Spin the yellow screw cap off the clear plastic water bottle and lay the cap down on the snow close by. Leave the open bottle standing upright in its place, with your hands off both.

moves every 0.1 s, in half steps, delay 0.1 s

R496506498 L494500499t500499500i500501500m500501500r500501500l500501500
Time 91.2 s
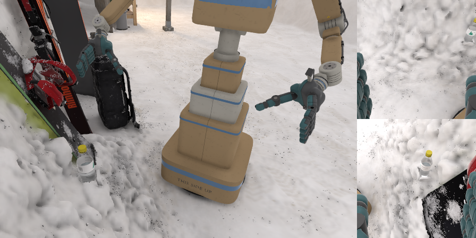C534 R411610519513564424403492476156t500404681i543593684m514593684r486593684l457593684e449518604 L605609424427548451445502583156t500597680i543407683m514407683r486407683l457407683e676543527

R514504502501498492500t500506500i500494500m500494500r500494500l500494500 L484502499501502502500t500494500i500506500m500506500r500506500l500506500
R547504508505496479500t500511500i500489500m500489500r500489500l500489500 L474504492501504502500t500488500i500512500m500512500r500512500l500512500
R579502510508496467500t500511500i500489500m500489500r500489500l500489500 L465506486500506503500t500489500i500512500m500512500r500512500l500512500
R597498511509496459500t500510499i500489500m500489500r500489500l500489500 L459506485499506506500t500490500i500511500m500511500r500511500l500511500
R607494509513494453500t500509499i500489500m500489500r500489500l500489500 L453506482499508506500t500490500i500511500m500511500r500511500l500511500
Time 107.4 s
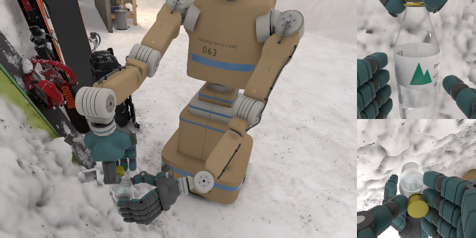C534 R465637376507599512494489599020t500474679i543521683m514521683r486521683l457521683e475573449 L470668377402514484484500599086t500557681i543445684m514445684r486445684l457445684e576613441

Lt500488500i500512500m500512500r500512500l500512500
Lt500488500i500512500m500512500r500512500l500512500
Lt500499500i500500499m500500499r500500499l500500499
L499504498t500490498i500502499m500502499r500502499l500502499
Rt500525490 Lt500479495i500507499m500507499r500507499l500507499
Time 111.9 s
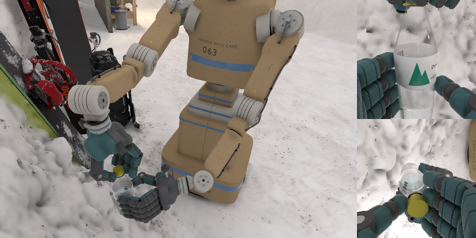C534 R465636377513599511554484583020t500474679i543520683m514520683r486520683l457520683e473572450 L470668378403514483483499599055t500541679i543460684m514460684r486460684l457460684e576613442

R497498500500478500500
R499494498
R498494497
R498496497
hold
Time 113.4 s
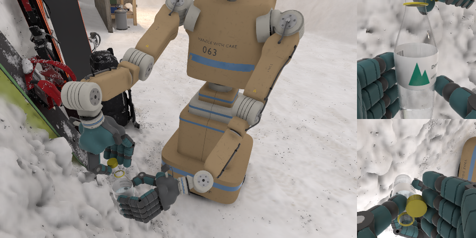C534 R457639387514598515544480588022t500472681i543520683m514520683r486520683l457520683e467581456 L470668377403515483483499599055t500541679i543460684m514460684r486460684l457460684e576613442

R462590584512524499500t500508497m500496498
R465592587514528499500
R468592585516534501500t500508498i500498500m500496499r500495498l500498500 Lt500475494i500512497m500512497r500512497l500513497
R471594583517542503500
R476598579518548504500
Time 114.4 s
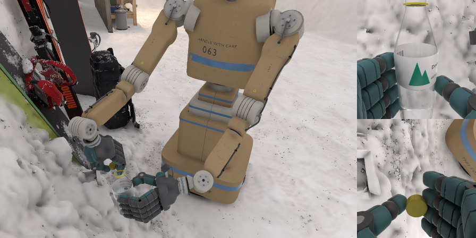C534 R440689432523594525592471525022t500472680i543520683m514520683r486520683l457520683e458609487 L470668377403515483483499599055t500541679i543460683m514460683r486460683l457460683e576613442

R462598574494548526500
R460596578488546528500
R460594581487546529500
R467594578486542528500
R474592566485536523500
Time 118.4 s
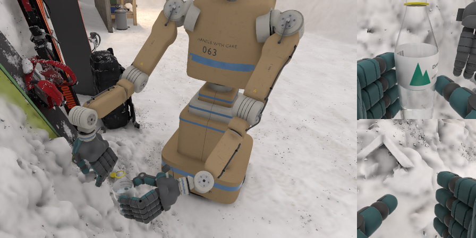C534 R428678413501600498597498475062t500455680i543542683m514542683r486542683l457542683e457609490 L470668377402514483483499599055t500542680i543461683m514461683r486461683l457461683e576613442

R520398426496490498500 L498504497
R524396428498490497500
R528394433498490497500
R533394437498490497500 L496504498
R543394440498488497500
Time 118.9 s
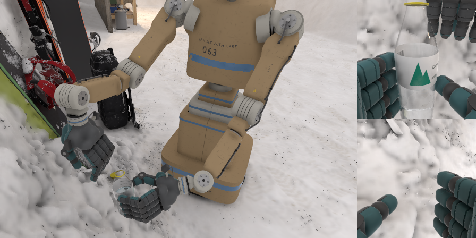C534 R434648393504600494599496484062t500455680i543542683m514542683r486542683l457542683e456596473 L470668377403514483483499599055t500542680i543461683m514461683r486461683l457461683e576614442

R552400442498488494500
R573420447501486492500
R590446454506482491500
R595484468510484490500
R583514482510488490500
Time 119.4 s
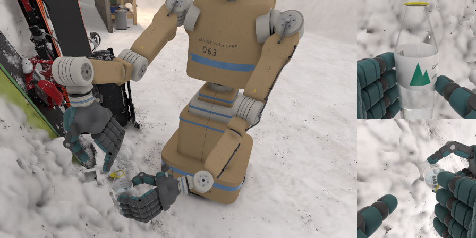C534 R452623378510599496599490498062t500455680i543542683m514542683r486542683l457542683e463581458 L470668377403514483483499599055t500542680i543461683m514461683r486461683l457461683e576613442

R546522492507492493500
R512512496
hold
hold
hold
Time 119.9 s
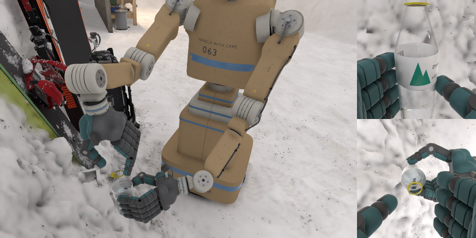C534 R464625376515599502599485503062t500455680i543542683m514542683r486542683l457542683e469578454 L470668377403515483483499599055t500542680i543461683m514461683r486461683l457461683e576613442

R497518502t500503500i500497500m500497500r500497500l500497500
R496534505500502500500t500508500i500492500m500492500r500492500l500492500
R498542504t500512500i500488500m500488500r500488500l500488500
R500540500t500512500i500488500m500488500r500488500l500488500
R502536499t500512500i500488500m500488500r500488500l500488500
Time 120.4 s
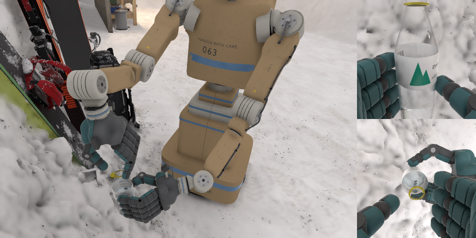C534 R464630377515599502599485502049t500460680i543535683m514535683r486535683l457535683e469581455 L470668377403515483483499599055t500542680i543461683m514461683r486461683l457461683e576613442

R502532499t500512500i500488500m500488500r500488500l500488500
R499522498t500512500i500490500m500490500r500490500l500490500
Rt500505500i500495500m500495500r500495500l500495500
Rt500505500i500496500m500496500r500501500l500496500
Rt500504499i500499500m500499500r500499500l500499500 L499504498
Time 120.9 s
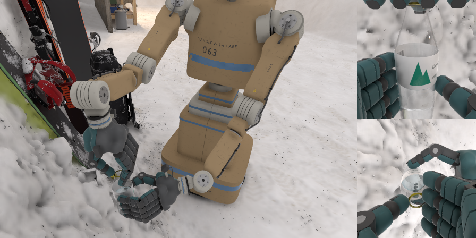C534 R465636377515599502599485502019t500475680i543520684m514520684r486520684l457520684e470582455 L470668377403515483483499599055t500542680i543461683m514461683r486461683l457461683e576613442

Rt500512495i500495498m500495498r500495498l500495498
Rt500518492i500492497m500492497r500492497l500492497
Rm500492497r500492497
Rm500492497r500492497
Rt500517493i500492497m500491497r500491497l500492497
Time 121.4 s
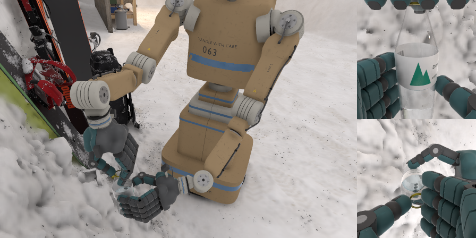C534 R465636377515599502599485502015t500478679i543519683m514519683r486519683l457519683e470583456 L470667377403514483483500599055t500542680i543461683m514461683r486461683l457461683e576614442

hold
Lt500481496i500509498m500509498r500509498l500510497
Lt500494499i500503499m500503499r500503499l500503499
Lt500501500i500499500m500499500r500499500l500499500
Lt500501500i500499500m500499500r500499500l500499500
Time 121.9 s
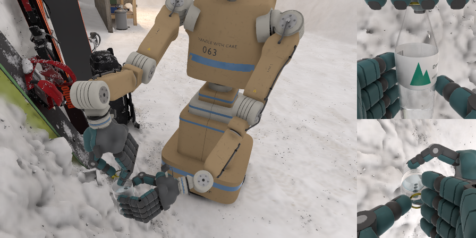C534 R465636377515599502599485502014t500478679i543518683m514518683r486518683l457518683e470583456 L470668377403514483483499599056t500542680i543460683m514460683r486460683l457460683e576614442

Lt500501500i500499500m500499500r500499500l500499500
Lt500501500i500498500m500498500r500498500l500498500
Lt500505500i500495500m500495500r500495500l500495500
Lt500511500i500488500m500488500r500488500l500488500
Lt500519500i500484500m500484500r500484500l500484500
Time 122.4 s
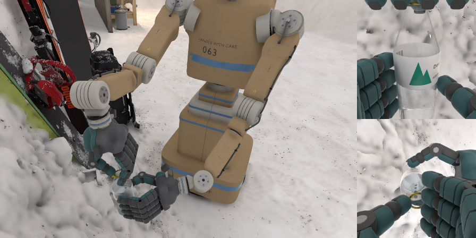C534 R465636377515599502599485502014t500478679i543518683m514518683r486518683l457518683e470582456 L470668377402514483483499599065t500547680i543456683m514456683r486456683l457456683e576614442

Li500485500m500485500r500485500l500485500
Lt500511500i500491500m500491500r500491500l500491500
Lt500505500
hold
hold
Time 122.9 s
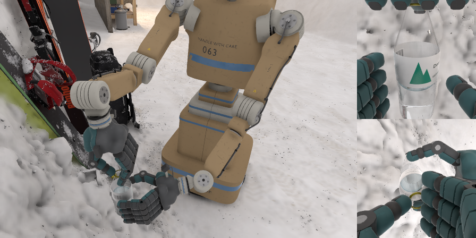C534 R464636377515599502599485502014t500478679i543518683m514518683r486518683l457518683e470583456 L470668377403514483483499599098t500563680i543439683m514439683r486439683l457439683e576614442

hold
hold
hold
hold
L502504499
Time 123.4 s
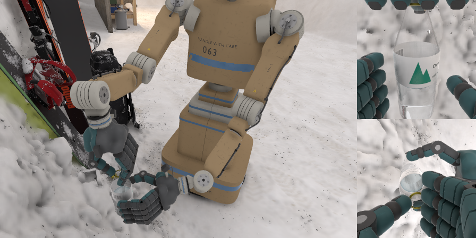C534 R464636377515599502599485502015t500478679i543518683m514518683r486518683l457518683e470583456 L470668377403514483483499599099t500564680i543439683m514439683r486439683l457439683e576614442

L518502502
L541500505
L561498510
R496502501498500501500 L568494512
R484512509496502505500 L563494511
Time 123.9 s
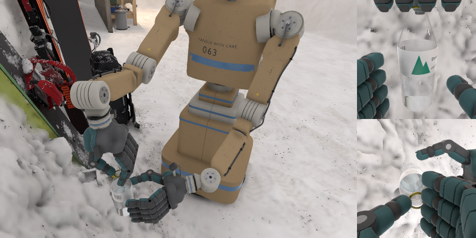C534 R465636377515599502599485502015t500478679i543518683m514518683r486518683l457518683e470583456 L479666379403515483483500598099t500564680i543439683m514439683r486439683l457439683e585621450

R470522519493502507500 L549496509
R459526535494504509500 L525498507
R452526550497506510500
R445524560503508508500
R436526569507510507500 L499506498500502500500
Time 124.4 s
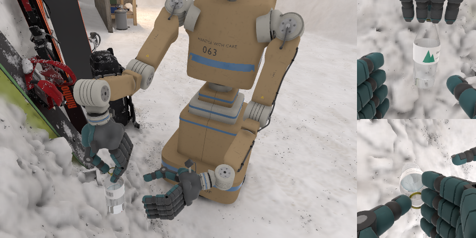C534 R456641385507600497600493500015t500478679i543518683m514518683r486518683l457518683e467594465 L490665381403515483483500598099t500564680i543439683m514439683r486439683l457439683e593626457

R437526570507510507500 L499504498
R436530571505510511500
R434530570505510514500
R437528570503510515500
R438524572502510516500
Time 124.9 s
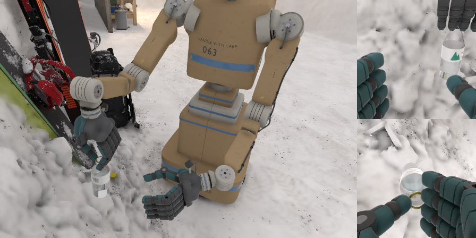C534 R439647404498600501599502490015t500478679i543518683m514518683r486518683l457518683e459604480 L490665381402514484484500599099t500564680i543439683m514439683r486439683l457439683e593626456

R441522572502510516500
R450518564503508515500
R459516552502508513500t500517494m500490496r500490496
R469512542501506512500
R476508535501504509500
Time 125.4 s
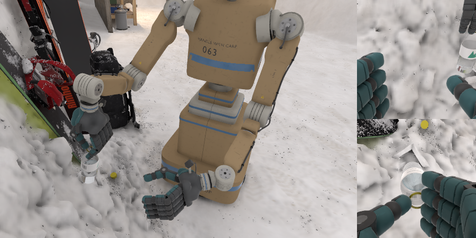C534 R424652423484599502597516482015t500478679i543518683m514518683r486518683l457518683e453611497 L490665381402514484484500599099t500564680i543439683m514439683r486439683l457439683e593626456

R484504519502502506500
hold
hold
hold
R501510502500498503500
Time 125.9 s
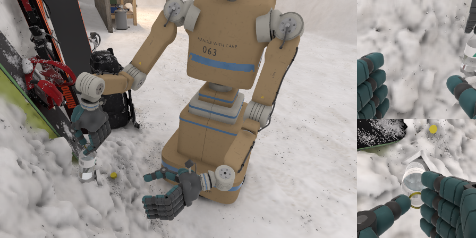C534 R421653428479598503596521480015t500477680i543518683m514518683r486518683l457518683e453613501 L490665381402514484483500599099t500564680i543439683m514439683r486439683l457439683e593626456

R501516504499498506500
R502520506499500508500
R504518505497500507500
R501518502
R502518499
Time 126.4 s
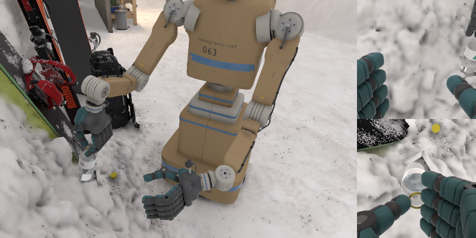C534 R421656429475597502595525480015t500477680i543518683m514518683r486518683l457518683e456616504 L490665381402515484483500599099t500564680i543439683m514439683r486439683l457439683e593626456

R506514498501500502500
R510510497
R512506496
R512504496
R512504496
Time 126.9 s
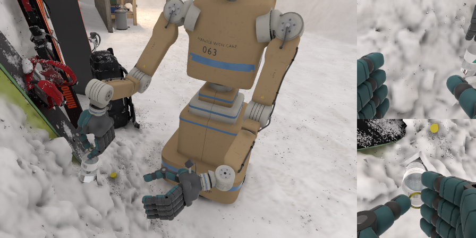C534 R424659429474597502595526480015t500477680i543518683m514518683r486518683l457518683e459617504 L490665381402515484483500599099t500564680i543439683m514439683r486439683l457439683e593626456

R512506496
R502506499499500496500
R488506501499500488500
R472508503498498484500
R461510504496498481500
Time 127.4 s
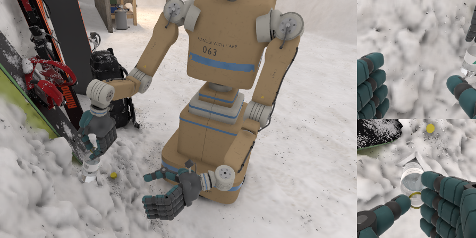C534 R425659429478597502595522480015t500477680i543518683m514518683r486518683l457518683e458617504 L490665381402514484483500599099t500564680i543439683m514439683r486439683l457439683e593626456

R453510507496500478500
R451508508496500478500
R455508506496500481500
R464510504497500485500
R475512503496500491500
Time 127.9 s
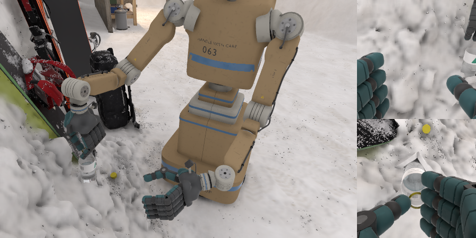C534 R414661430497600499598503480015t500477680i543518683m514518683r486518683l457518683e444608507 L490665381402515484483500599099t500564680i543439683m514439683r486439683l457439683e593626456

R484512502498500494500
hold
hold
hold
R497506500
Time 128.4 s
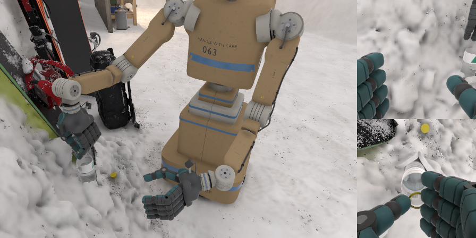C534 R410663431502600497598497480015t500477680i543518683m514518683r486518683l457518683e441605507 L490665381402514484483500599099t500564680i543439683m514439683r486439683l457439683e593626456

hold
Rt500509497i500496499m500496499r500496499l500496499
Rt500499500i500499500m500499500r500499500l500499500
Ri500501500m500501500r500501500l500501500
Rt500499500i500502500m500502500r500502500l500502500
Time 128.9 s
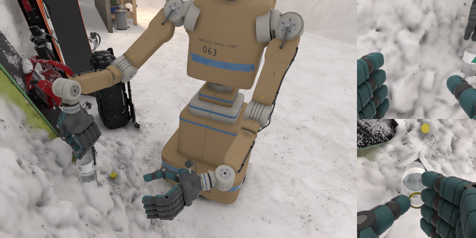C534 R410663431502600497598498480016t500476680i543518683m514518683r486518683l457518683e441606507 L490665381402514484483500599099t500564680i543439683m514439683r486439683l457439683e593626456

Rt500499500i500503500m500503500r500503500l500503500
Rt500498500i500503500m500503500r500503500l500503500
Rt500490500i500509500m500510500r500510500l500509500
Rt500485500i500514500m500516500r500516500l500514500
Rt500482500i500518500m500519500r500519500l500518500
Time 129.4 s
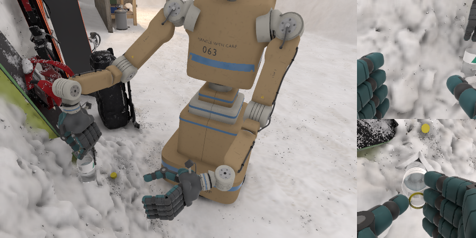C534 R410663431502600497598498480025t500473680i543524683m514524683r486524683l457524683e441606507 L490665381402515484483500599099t500564680i543439683m514439683r486439683l457439683e593626456

Rt500485500i500515500m500517500r500517500l500515500
Rm500509500r500510500
Rr500504500
hold
hold
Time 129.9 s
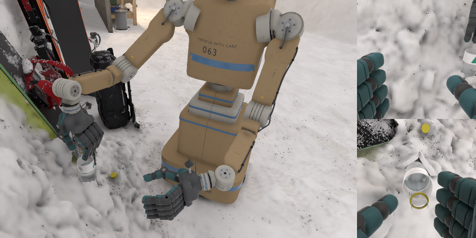C534 R410663431502600497598498480062t500455680i543543683m514543683r486543683l457543683e441606507 L490665381402514484483500599099t500564680i543439683m514439683r486439683l457439683e593626456

hold
hold
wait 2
R499496498
R499480498
R503470500498496504500
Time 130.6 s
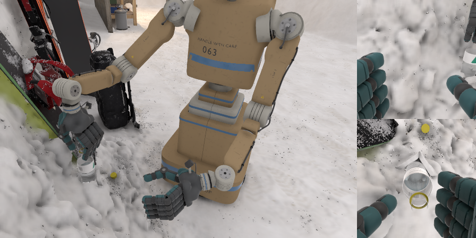C534 R410662431502600497598498480064t500454680i543543683m514543683r486543683l457543683e441606507 L490665381402515484483500599099t500564680i543439683m514439683r486439683l457439683e593626456

R515468504495490511500
R527474510492486516500
R538482512488482521500
R545484514485480523500
R550476518482480523500
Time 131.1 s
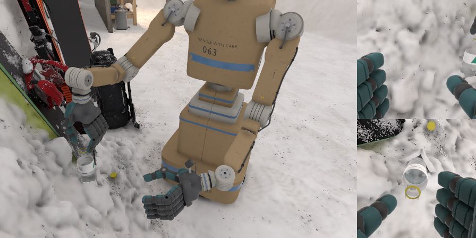C534 R416653433490599490599509489064t500454680i543543683m514543683r486543683l457543683e442609515 L490665381402514484484500599099t500564680i543439683m514439683r486439683l457439683e593626456

R552466521481482521500
R555458525480484520500
R550456525480486517500
R542460524482488513500
R526472516489492508500
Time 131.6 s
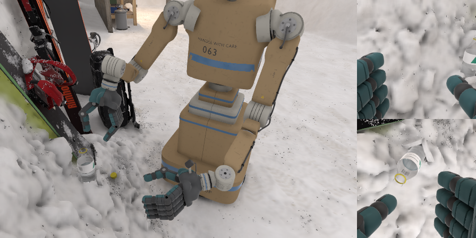C534 R431642439473591469596529502064t500454680i543543683m514543683r486543683l457543683e451618533 L490665381402514484484500599099t500564680i543439683m514439683r486439683l457439683e593626456

R509490506
hold
hold
hold
hold
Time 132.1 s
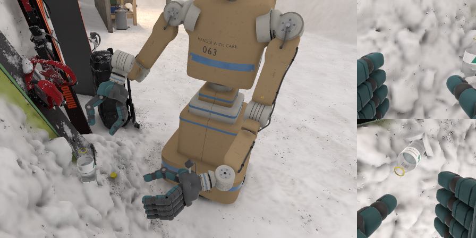C534 R434638441471588463594533504064t500454680i543543683m514543683r486543683l457543683e452618538 L490665381402515484484500599099t500564680i543439683m514439683r486439683l457439683e593626456

hold
R496506501
hold
hold
hold
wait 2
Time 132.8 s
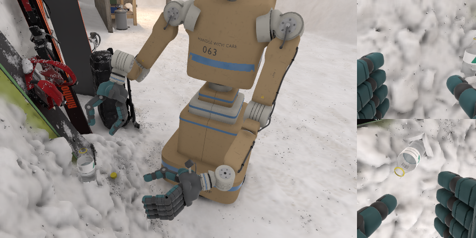C534 R434638441471588463595532504064t500454680i543543683m514543683r486543683l457543683e452618538 L490665381402514484483500599099t500564680i543439683m514439683r486439683l457439683e593626456

hold
hold
hold
hold
hold
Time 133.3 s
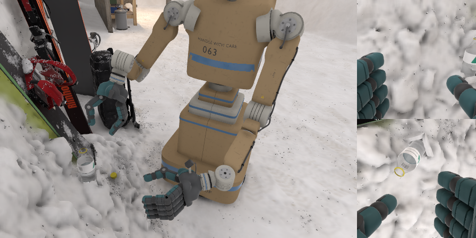C534 R434638441471588463595532504064t500454680i543543683m514543683r486543683l457543683e452618538 L490665381402514484483500599099t500564680i543439683m514439683r486439683l457439683e593626456

done
